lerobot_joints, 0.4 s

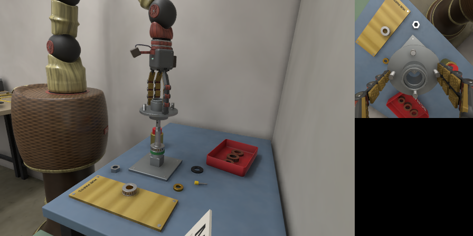R joints 33 11 26 98 0 45 -56, 480 -291 227, -1 0 -100, -38 92 1, 107. Torso joints 288. Base. Camera 522 -939 378, 3 96 -28, 100 -2 6
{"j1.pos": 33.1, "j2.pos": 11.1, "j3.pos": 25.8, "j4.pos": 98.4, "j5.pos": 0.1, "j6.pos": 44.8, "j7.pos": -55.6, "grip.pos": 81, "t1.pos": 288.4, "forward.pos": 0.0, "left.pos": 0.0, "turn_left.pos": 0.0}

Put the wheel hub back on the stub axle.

{"j1.pos": 33.2, "j2.pos": 14.4, "j3.pos": 28.4, "j4.pos": 98.0, "j5.pos": 0.2, "j6.pos": 39.3, "j7.pos": -55.7, "grip.pos": 74, "t1.pos": 288.7, "forward.pos": 0.1, "left.pos": 0.1, "turn_left.pos": 0.0}
